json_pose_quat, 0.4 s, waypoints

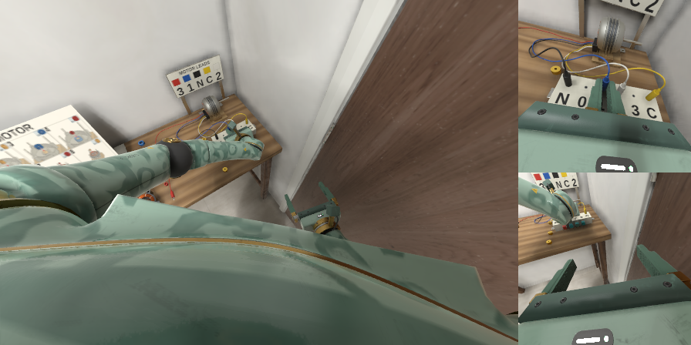R 310 -98 131, 84 42 -34, 49 -86 15, 110. L 568 241 60, 64 65 -41, 71 -71 -1, 10. Base. Camera 91 12 674, 43 9 -90, 19 -98 0
{"right": {"position": [0.310, -0.098, 0.131], "rotation": [0.084, -0.780, -0.251, -0.567], "gripper": 0.110}, "left": {"position": [0.568, 0.241, 0.060], "rotation": [0.211, -0.776, -0.318, -0.502], "gripper": 0.010}, "base": [0.000, 0.000, 0.000]}

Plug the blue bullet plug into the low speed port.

{"right": {"position": [0.311, -0.098, 0.131]}, "left": {"position": [0.568, 0.241, 0.045], "rotation": [0.208, -0.779, -0.319, -0.497], "gripper": 0.000}}
